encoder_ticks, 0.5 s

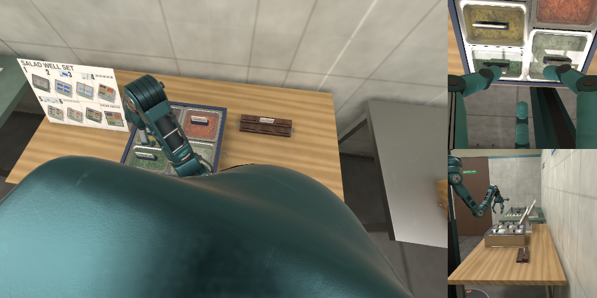R joints -63 25 123 15 -110 168, 243 378 291, 0 1 -100, -10 -100 -1, 64, tips 0 -40 152, 35 20 153, -35 20 152. Torso joints 775. Base. Camera 81 29 846, 35 20 -91, 49 -87 0
1331,2338,3450,2213,799,3963,64,0,-40,152,35,20,153,-35,20,152,775,0,0,2048

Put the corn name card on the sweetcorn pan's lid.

1332,2336,3475,2217,773,3968,64,0,-40,152,36,21,152,-36,21,152,775,0,0,2048
